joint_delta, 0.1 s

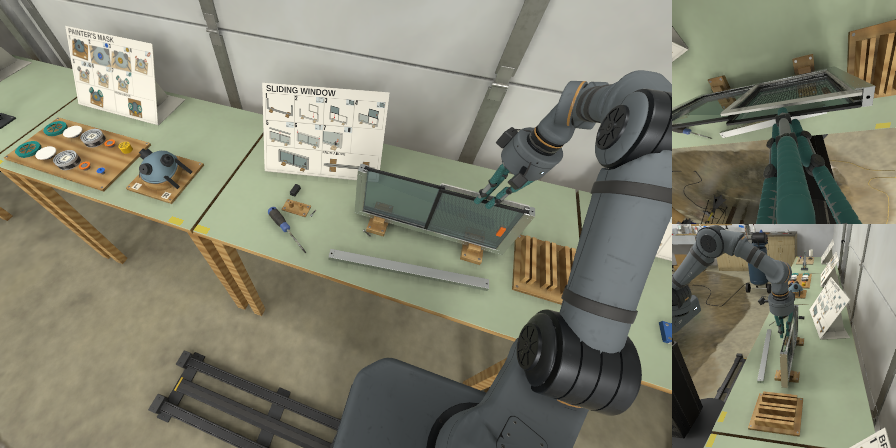R joints 23 -25 41 83 -4 66 -53, 633 18 235, 0 20 -98, 50 -85 -17, 20. Torso joints 877. Base. Camera 7 194 880, 54 20 -82, 34 -94 0

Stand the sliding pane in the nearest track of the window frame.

R500499499502500499501540 B500500500
